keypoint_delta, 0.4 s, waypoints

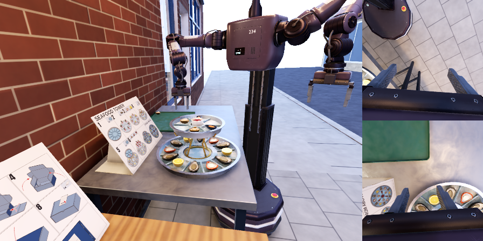R -10 294 1100, 0 100 -1, 99 0 -13, 58. L 588 205 748, 0 100 0, 70 0 -72, 110. Base. Camera 482, -2 33 95, 100 5 0

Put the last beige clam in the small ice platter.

R446531630509501531489501472 L500500500 B500500500
